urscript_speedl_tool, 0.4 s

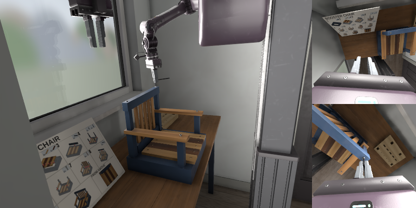R -13 170 1044, 8 100 3, -40 1 92, 5. L -172 -29 575, 0 100 0, 62 0 79, 20. Base. Camera 546, -2 29 96, 100 7 0

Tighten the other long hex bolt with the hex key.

speedl(in_tool([0.001, -0.002, 0.015, 0.00, 0.00, 0.00]), a=5) # right
rq_move(245) # right
speedl(in_tool([0.000, 0.000, 0.000, 0.00, 0.00, 0.00]), a=5) # left
rq_move(208) # left
set_base([0.000, 0.000, 0.000])
